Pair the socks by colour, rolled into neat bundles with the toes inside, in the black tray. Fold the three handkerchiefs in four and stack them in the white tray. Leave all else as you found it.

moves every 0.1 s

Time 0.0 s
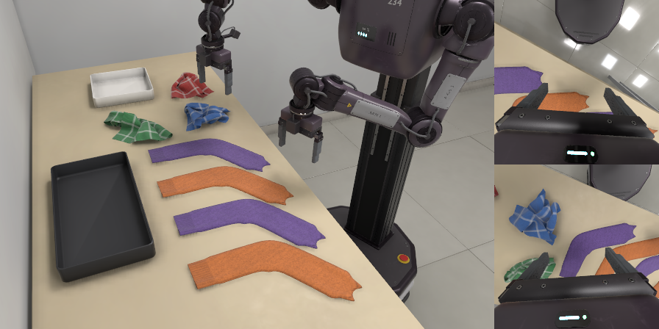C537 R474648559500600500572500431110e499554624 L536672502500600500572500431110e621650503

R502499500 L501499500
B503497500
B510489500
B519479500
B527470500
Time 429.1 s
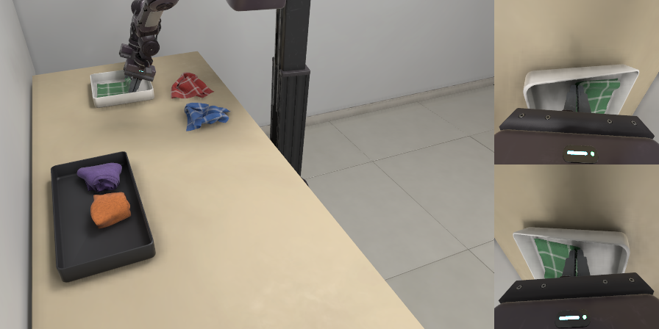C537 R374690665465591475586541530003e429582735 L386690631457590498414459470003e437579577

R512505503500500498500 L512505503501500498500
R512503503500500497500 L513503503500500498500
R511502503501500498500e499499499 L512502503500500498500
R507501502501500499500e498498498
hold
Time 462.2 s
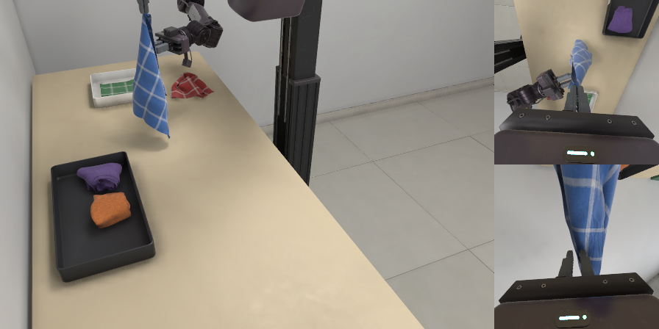C537 R422620564435500424576500435013e444618687 L426588557495599513407500463002e495512509

R500515503
R500516503
R500517503
R499518503e499500500
R499519503
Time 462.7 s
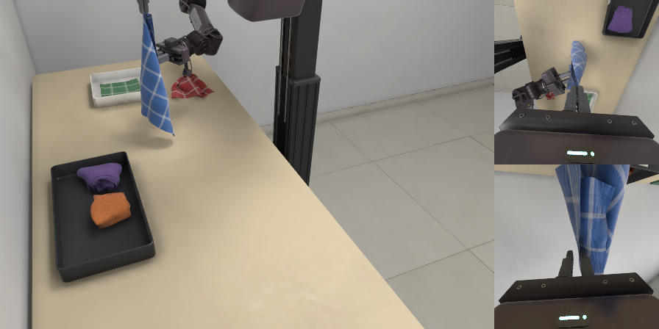C537 R421631565435500424576500435013e446618688 L426588557495599513407500463002e495512509

R500518503
R501511502
hold
hold
hold
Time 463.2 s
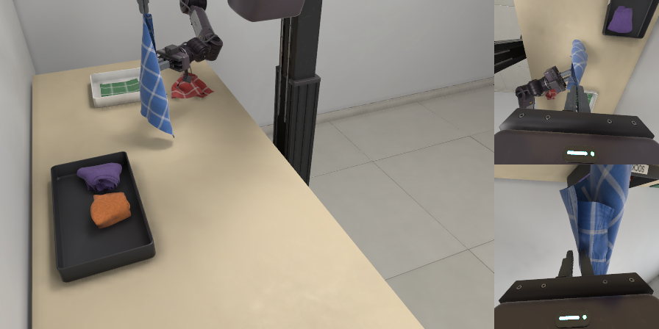C537 R421636566435500424576500435013e447619688 L426588557495599513407500463002e495512509

hold
hold
hold
hold
R500506501
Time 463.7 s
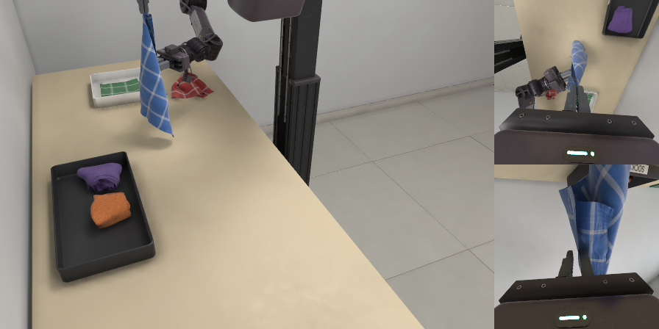C537 R420636566435500424576500435013e447619688 L426588557495599513407500463002e495512509

R500514502
R500517503
R500516503
R500516502
R500516502
